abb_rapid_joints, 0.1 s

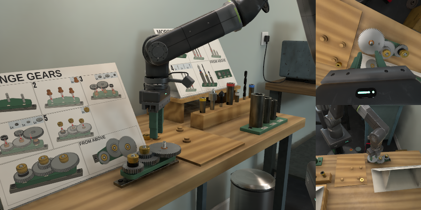R joints -17 40 75 0 65 18, 600 94 85, 0 0 -100, 3 100 0, 38. Torso joints 391. Camera 374 917 365, 25 -94 -23, -97 -26 0
MoveAbsJ [-16.6,39.7,75.0,0.2,65.0,18.4], vmax, fine, tool0;
g_MoveTo 38.4;
Set_torso [390.5];

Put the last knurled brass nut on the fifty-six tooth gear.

MoveAbsJ [-11.7,40.7,74.4,0.2,64.8,5.2], vmax, fine, tool0;
